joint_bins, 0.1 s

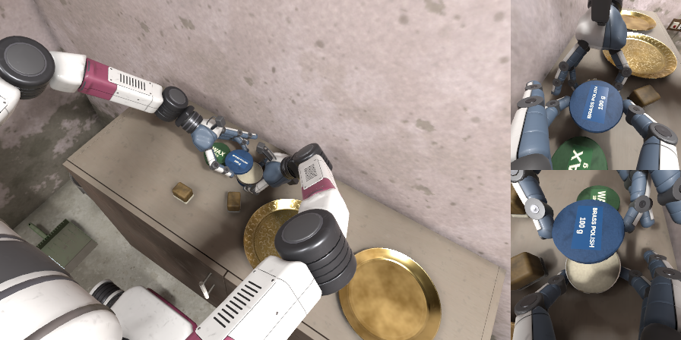R joints 100 15 43 55 -7 -50 -11, 664 -59 18, -5 64 -77, 99 12 4, 67, tips 0 -46 145, 23 77 145, 0 39 146, -23 89 139. L joints 105 20 44 73 17 -31 -18, 653 -2 66, 12 -81 -58, -99 -14 -1, 74, tips 0 48 145, 23 -85 142, 0 -44 147, -23 -81 144. Torso joints 186. Camera 231 -312 837, 46 27 -84, 55 -84 3

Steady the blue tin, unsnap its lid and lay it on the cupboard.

128 128 128 128 128 128 128 106 128 127 128 128 128 128 128 130 129 128 127 128 137 135 119 140 124 131 129 120 128 129 128 128 128 128 128 126 129 128 128 128 128
